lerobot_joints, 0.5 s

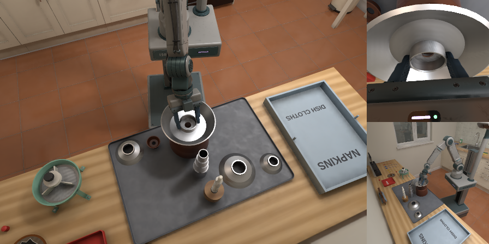R joints 5 26 4 116 20 14 -33, 599 11 166, 42 10 -90, -23 97 0, 65. Torso joints 523. Camera 1014 -48 929, -48 5 -88, 9 100 0
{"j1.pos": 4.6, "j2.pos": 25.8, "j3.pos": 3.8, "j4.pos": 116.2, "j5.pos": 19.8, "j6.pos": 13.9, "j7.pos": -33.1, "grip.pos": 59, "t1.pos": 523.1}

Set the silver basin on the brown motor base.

{"j1.pos": 4.5, "j2.pos": 27.0, "j3.pos": 4.8, "j4.pos": 117.3, "j5.pos": 20.3, "j6.pos": 11.4, "j7.pos": -33.1, "grip.pos": 48, "t1.pos": 523.2}
